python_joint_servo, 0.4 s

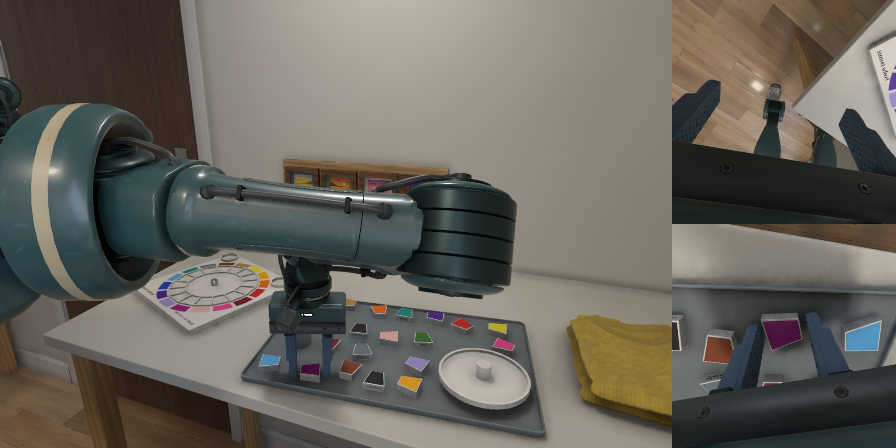R joints 94 109 -120 136 -110 72 -146, 223 -395 21, 0 2 -100, 6 100 2, 40. L joints 103 35 -93 89 -79 95 -126, 499 161 222, 0 0 -100, 0 -100 0, 110. Torso joints 396. Base. Camera -356 -425 450, 95 -2 -32, -3 -100 -2
right.servo_j([1.639, 1.895, -2.101, 2.373, -1.917, 1.259, -2.552])
right.gripper.move(0.040)
left.servo_j([1.805, 0.616, -1.626, 1.559, -1.381, 1.653, -2.196])
left.gripper.move(0.110)
torso.move(0.396)
base.move(0.000, 0.000, 0.000)

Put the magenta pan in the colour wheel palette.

right.servo_j([1.662, 1.903, -2.109, 2.376, -1.914, 1.274, -2.557])
right.gripper.move(0.028)
left.servo_j([1.808, 0.615, -1.625, 1.557, -1.379, 1.656, -2.196])
torso.move(0.394)
